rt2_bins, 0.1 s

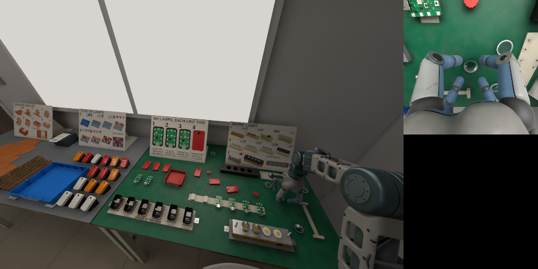R 492 -186 44, 0 0 -100, 69 -73 0, 56, tips 0 -37 157, 37 0 158, 0 38 158, -37 0 158. Base. Camera 27 176 713, 81 13 -57, 15 -99 0

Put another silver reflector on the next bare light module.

0 128 128 126 128 128 128 175 128 131 129 123 128 128 128 123 128 133 128 128 128 128 128
